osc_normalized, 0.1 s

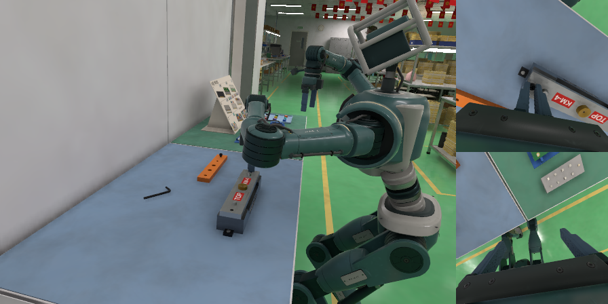R 317 -178 227, 0 0 -100, 0 -100 0, 110. L 370 223 73, 0 1 -100, -51 86 1, 11. Base. Camera -30 1109 458, 46 -83 -33, -86 -50 5

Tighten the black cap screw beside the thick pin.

[0.000, 0.000, 0.000, 0.000, 0.000, 0.000, -1.00, 0.000, 0.000, 0.000, 0.004, 0.001, -0.352, 0.99, 0.000, 0.000, 0.000]
